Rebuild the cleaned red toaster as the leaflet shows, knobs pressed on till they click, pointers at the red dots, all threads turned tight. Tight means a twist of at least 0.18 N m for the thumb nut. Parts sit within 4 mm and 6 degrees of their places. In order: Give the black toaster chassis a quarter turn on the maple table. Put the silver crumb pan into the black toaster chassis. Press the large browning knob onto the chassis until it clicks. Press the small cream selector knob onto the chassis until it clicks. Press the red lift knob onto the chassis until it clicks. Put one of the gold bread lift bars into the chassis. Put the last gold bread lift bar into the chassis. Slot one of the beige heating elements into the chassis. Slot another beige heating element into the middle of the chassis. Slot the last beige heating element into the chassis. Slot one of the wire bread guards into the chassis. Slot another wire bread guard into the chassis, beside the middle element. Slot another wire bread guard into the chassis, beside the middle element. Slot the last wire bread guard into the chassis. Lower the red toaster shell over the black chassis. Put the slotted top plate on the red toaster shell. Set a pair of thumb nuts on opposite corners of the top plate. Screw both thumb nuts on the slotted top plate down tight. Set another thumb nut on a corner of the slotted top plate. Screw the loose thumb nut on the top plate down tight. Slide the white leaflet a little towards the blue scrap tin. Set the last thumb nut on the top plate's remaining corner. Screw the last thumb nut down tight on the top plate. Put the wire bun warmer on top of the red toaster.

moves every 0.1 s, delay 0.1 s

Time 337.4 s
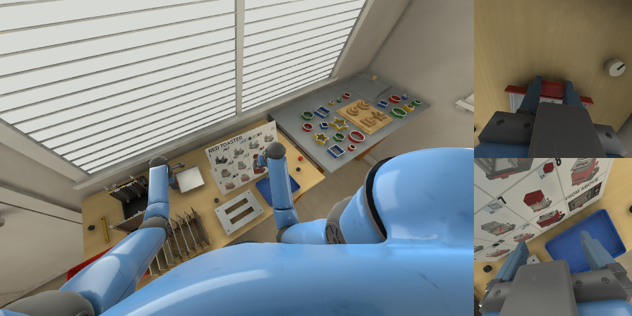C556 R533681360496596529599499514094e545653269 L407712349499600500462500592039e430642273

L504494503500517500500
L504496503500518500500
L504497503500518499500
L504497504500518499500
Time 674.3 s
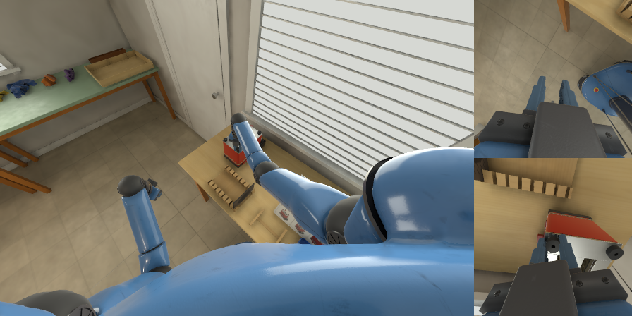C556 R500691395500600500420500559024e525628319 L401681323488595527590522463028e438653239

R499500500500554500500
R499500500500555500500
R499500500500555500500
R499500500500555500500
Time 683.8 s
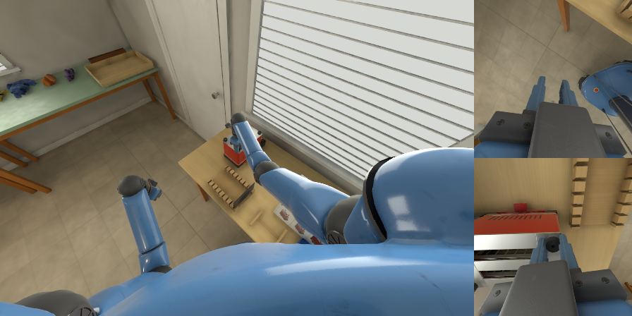C556 R500692395500600500420499439024e525628319 L401681323488595527590522463028e438653239

R499499500500510500500
hold
hold
R501500500500500500500
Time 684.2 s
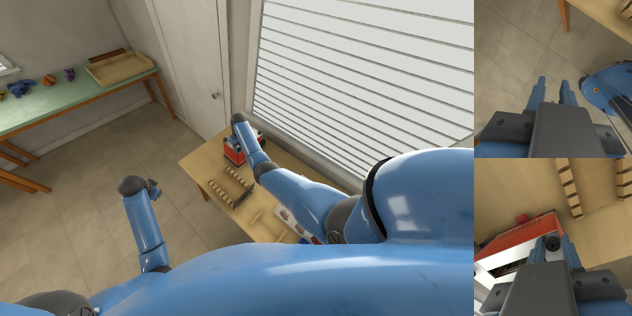C556 R500691395500600500415499447031e526628320 L401681323488595527590522463028e438653239

R501500500500496500500
R501500499500477500500
R500500499500456500500
R500500500500448500500
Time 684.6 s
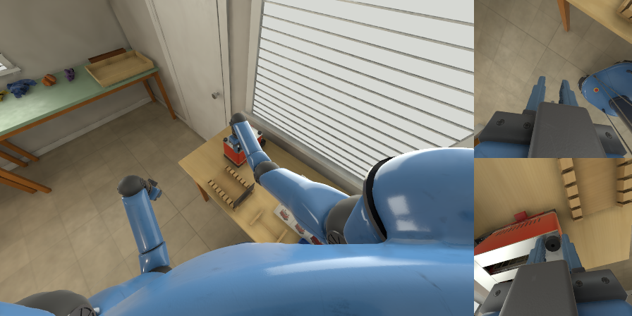C556 R500691395500600500431499428031e526628319 L401681323488595527590522463028e438653239

R500499500500446500500
R500499500500446500500
R500500500500446500500
R500500500500446500500
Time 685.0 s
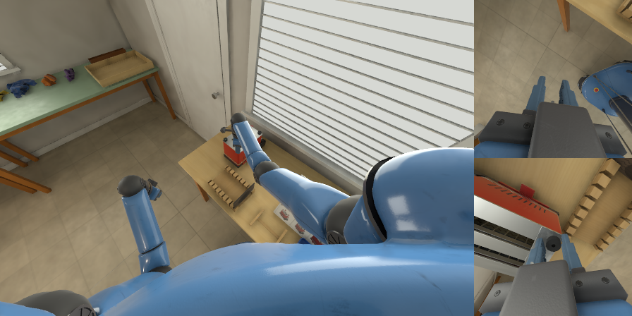C556 R500691395500600500507500400031e526628320 L401681323488595527590522463028e438653239

R500500499500446500500
R500499499500445500500
R500500500500446500500
R500500500499446500500
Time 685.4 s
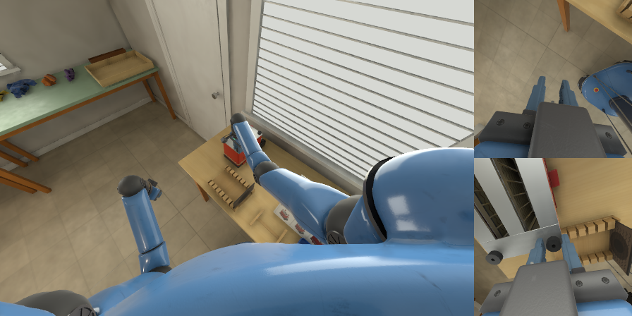C556 R500692395500600500585500447031e525628319 L401681323488595527590522463028e438653239

R500500500499446500500
R500499500500446500500
R501499500500446500500
R501500499500446500500
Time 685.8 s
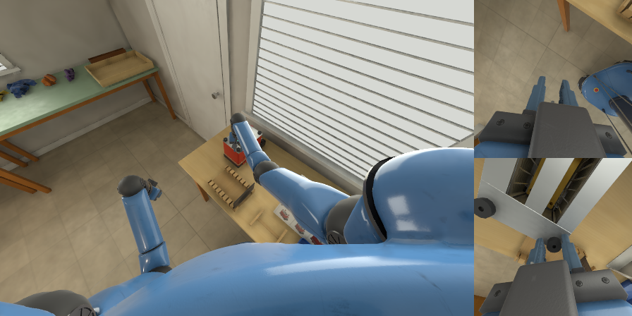C556 R500691395501600500599499517031e525628319 L401681323488595527590522463028e438653239

R500500500500446500500
R500500500500446500500
R500499500500446500500
R500500500500446500500
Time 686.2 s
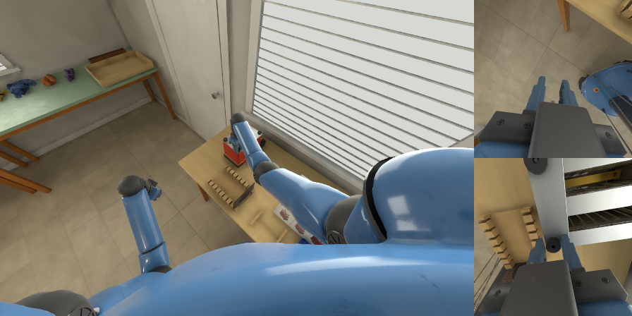C556 R500692395501600500553500584031e525628319 L401681323488595527590522463028e438653239

R500500500500446500500
R500500499500446500500
R500499499500445500500
R500499500500445500500
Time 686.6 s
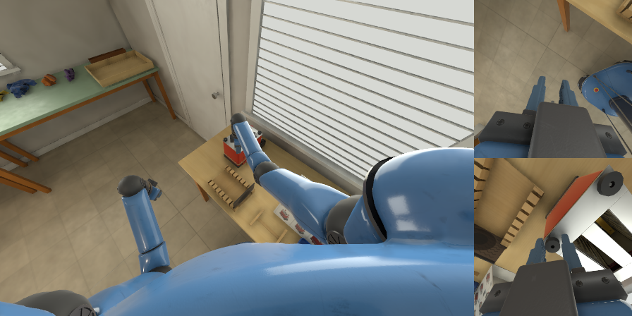C556 R500691395500600500463500593031e526628319 L401681323488595527590522463028e438653239

R500500500500446500500
R500500500500446500500
R500500500500450500500
R500499500500469500500
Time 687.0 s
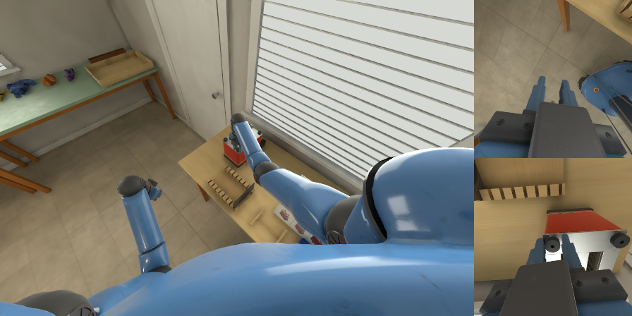C556 R500692395500600500407500537031e526628319 L401681323488595527590522463028e438653239

hold
hold
R500500499500500500469
hold
hold
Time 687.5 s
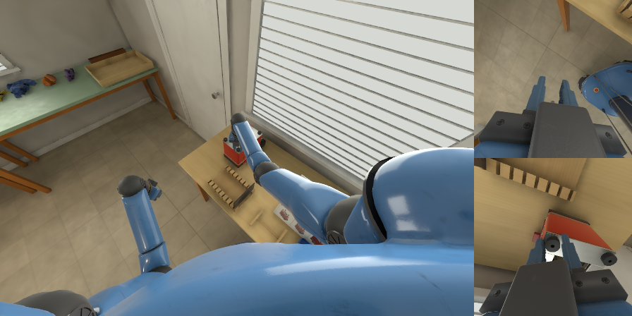C556 R500691395500600500404500528031e526628319 L401681323488595527590522463028e438653239

hold
hold
hold
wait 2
R499500500500523500500
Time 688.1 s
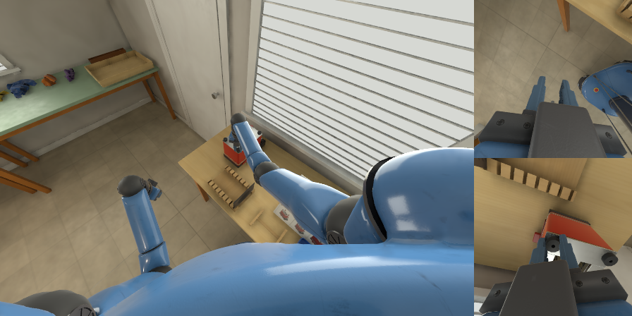C556 R500691395500600500404500528024e525628319 L401681323488595527590522463028e438653239

R499500500500547500500
R499500500500554500500
R499500500500554500500
R499500500500555500500
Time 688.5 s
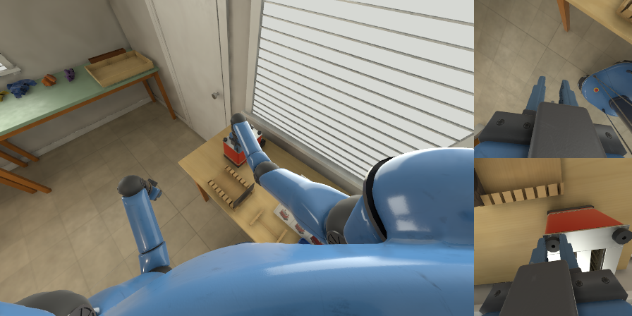C556 R500692395500600500450500587024e525628319 L401681323488595527590522463028e438653239

R500500500500555500500
R500500500501554500500
R499500500501554500500
R499499500500555500500
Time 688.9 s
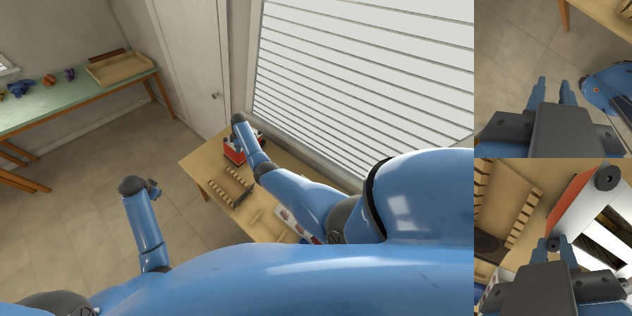C556 R500692395500600500521500598024e526628319 L401681323488595527590522463028e438653239

R499499500500554500500
R499499500500554499500
R499499500500554499500
R499499500500554500500
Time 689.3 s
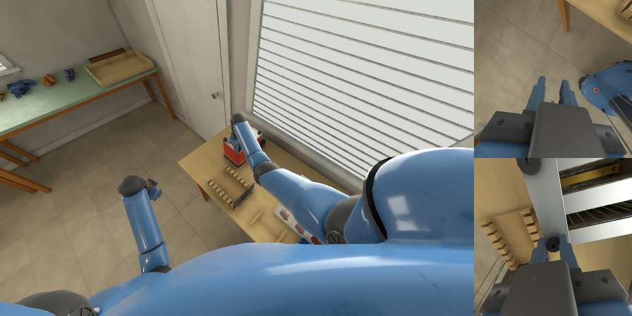C556 R500692395500600499592500540024e525628319 L401681323488595527590522463028e438653239

R499499500500554500500
R499499500500555500500
R499499500500555499500
R499499500500554499500
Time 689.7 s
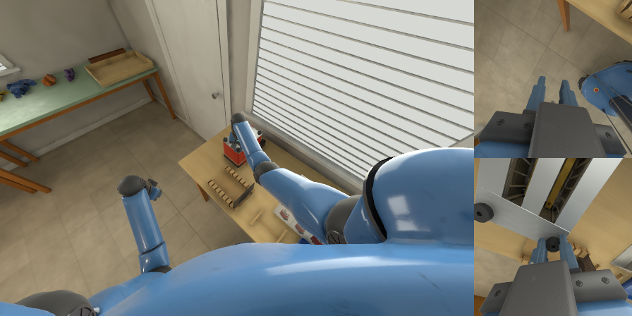C556 R500692395500600499595500469024e525628320 L401681323488595527590522463028e438653239

R499499500500554500500
R499499500500554500500
R499499500500554500500
R499499500500554500500
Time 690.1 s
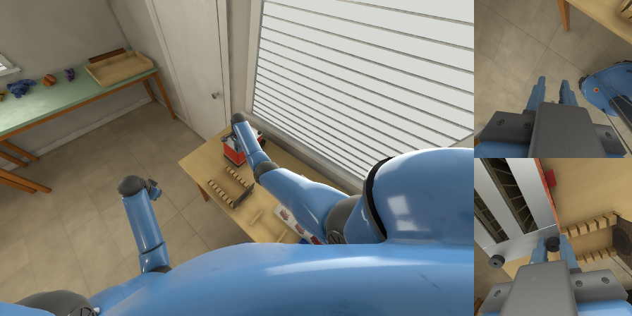C556 R500692395500600499541499409024e525628320 L401681323488595527590522463028e438653239

R499499500500555500500
R499499500500554500500
R499499500500554500500
R499499500500554500500
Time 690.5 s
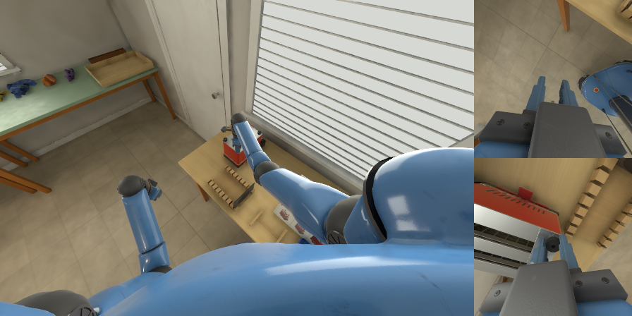C556 R500692395500600500459499409024e526628319 L401681323488595527590522463028e438653239

R499499500500550500510
R499499500500531500507
R499499500500511500500
hold
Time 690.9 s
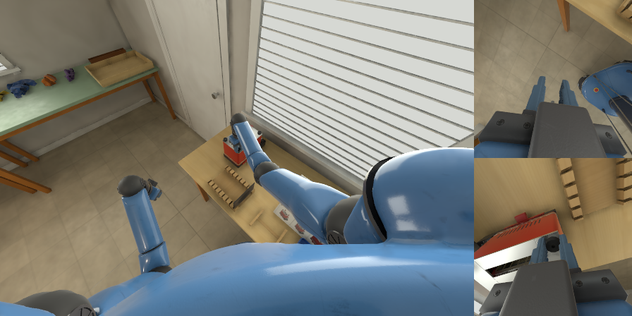C556 R500692395499600500415499447026e526628319 L401681323488595527590522463028e438653239

R500499500500496500500
R501500500500478500500
R501500500500459500500
R500500500500451500500
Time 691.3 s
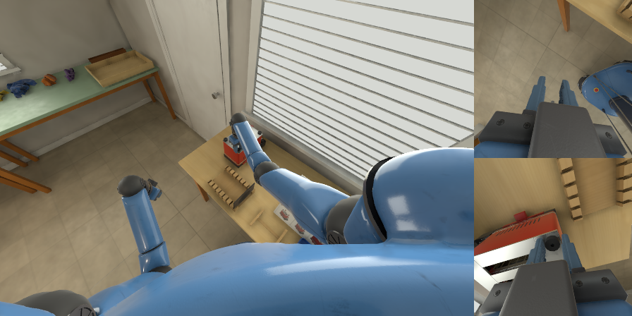C556 R500692395500600500430499429031e526628319 L401681323488595527590522463028e438653239

R500500500500449500500
R500499499500449500500
R500499499500449500500
R500500500500449500500
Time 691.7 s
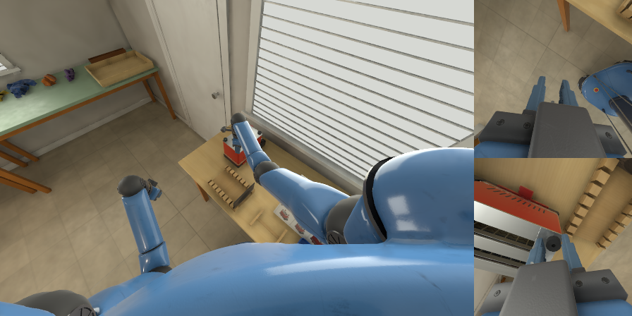C556 R500691395500600500500500400031e526628319 L401681323488595527590522463028e438653239

R500500500500449500500
R500499500500449500500
R500500500500449500500
R500500500500449500500
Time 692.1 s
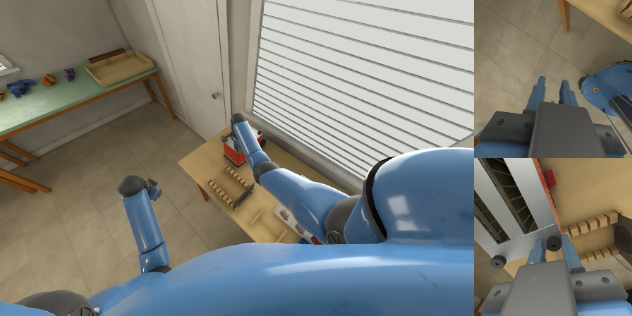C556 R500692395500600500578500437031e525628320 L401681323488595527590522463028e438653239

R500499500500453500500
R500499499500471500500
hold
R500500500500499500500
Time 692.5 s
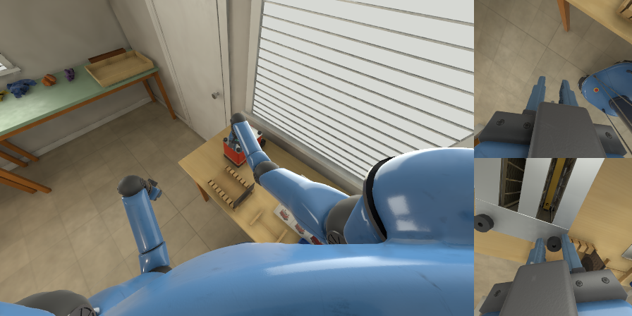C556 R500691395500600500597500478031e526628319 L401681323488595527590522463028e438653239

R501500500500500500469
hold
R500500500
hold
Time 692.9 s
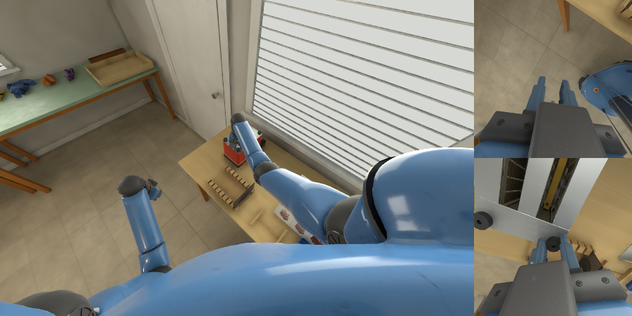C556 R500692395500600500597499478024e525628320 L401681323488595527590522463028e438653239

hold
hold
hold
R499500500500523500500
R499500500500545500500
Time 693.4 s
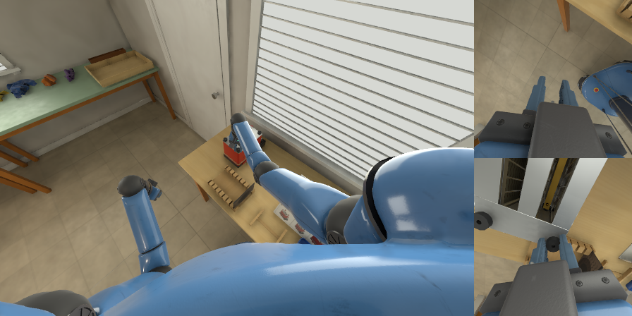C556 R500692395500600500589499455024e525628320 L401681323488595527590522463028e438653239

R499500500500552500500
R499500500500553500500
R499500500500553500500
R499500500500553500500
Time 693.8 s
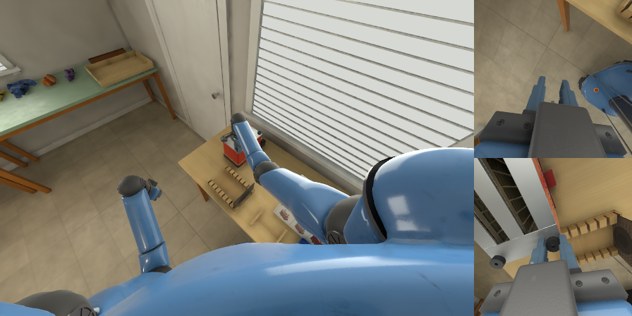C556 R500692395500600499530499405024e525628320 L401681323488595527590522463028e438653239

R499500500500553500500
R499500500500554500500
R499500500500554500500
R500500500500551500500
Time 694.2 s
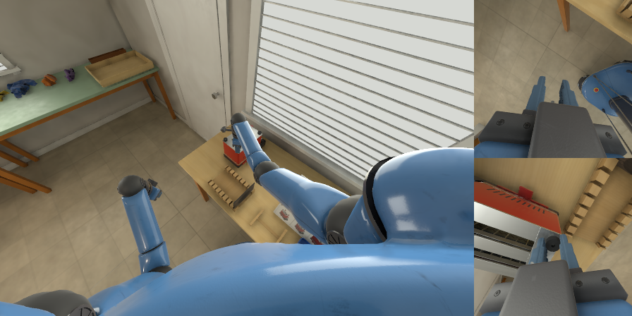C556 R500692395500600500461500408025e526628320 L401681323488595527590522463028e438653239

R500499500500532500500
hold
R500499499500502500500
hold
